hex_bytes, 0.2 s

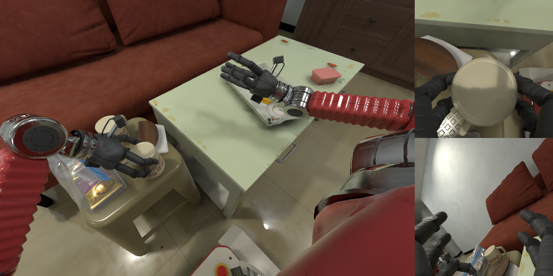R 60 254 457, -90 -29 31, 7 63 78, 106, tips 18 -61 146, 18 61 147, -18 61 147, -18 -61 147. L -191 420 250, 46 84 31, 67 -9 -74, 71, tips 19 44 146, 18 -43 146, -18 -42 147, -18 44 146. Camera 927, 0 79 61, 100 0 0

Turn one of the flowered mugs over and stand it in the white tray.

7F57EA7DB7EE7FA82B29C8008008008008008008008008008008008008FE80276C7058D56D88E3800800800800800800800800800800800800
